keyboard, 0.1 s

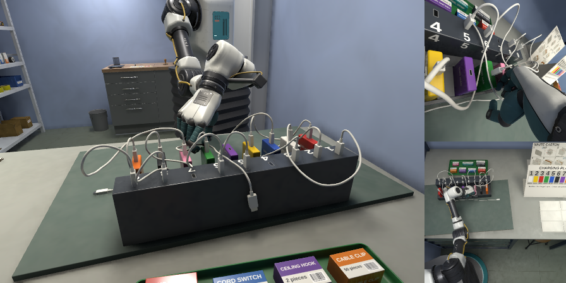R -36 244 535, -16 99 7, -42 0 -91, 11, tips 17 28 107, 17 66 108, 6 43 74, -10 40 66, -22 39 59. Base. Camera 347, -1 39 92, 100 2 0

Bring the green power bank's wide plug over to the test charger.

> x6 index 1 -1 0
